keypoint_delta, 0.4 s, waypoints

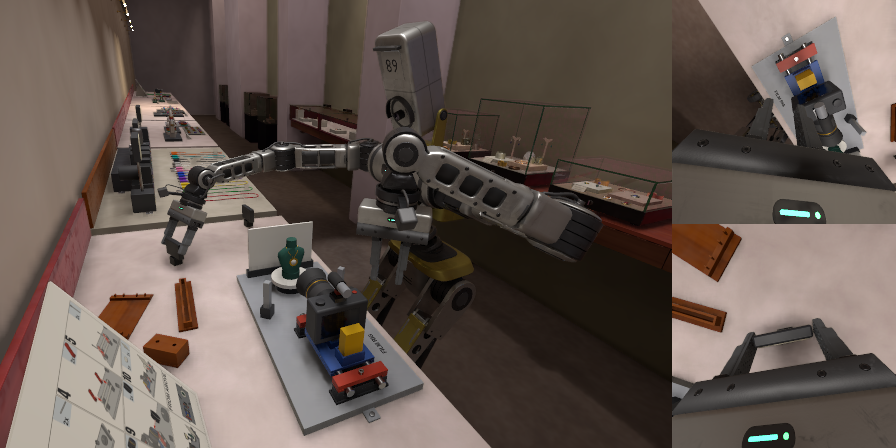R -430 476 921, -31 87 -39, -79 0 61, 77. L 107 302 527, 0 100 0, -97 0 24, 30. Base. Camera 1354, 3 38 92, 100 -7 0

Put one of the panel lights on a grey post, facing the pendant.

R500494500487500511513500490 L500500500
